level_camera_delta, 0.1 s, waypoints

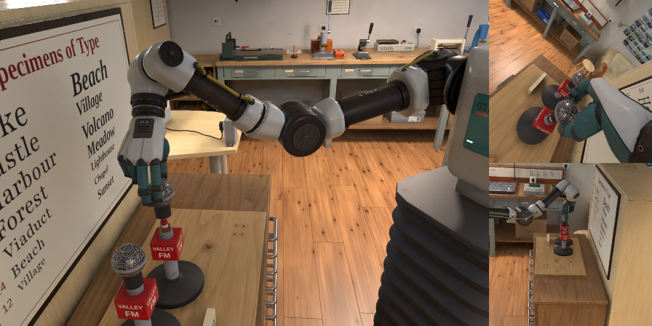R -170 348 583, 0 100 0, -4 0 -100, 44, tips 16 15 125, 24 75 125, 6 74 125, -10 42 56, -22 41 51. Base. Camera 597, -1 45 89, 100 3 0

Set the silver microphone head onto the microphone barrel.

R500506500500500501486t501519497i499490498m500490497r501499500l501498501 B500500500
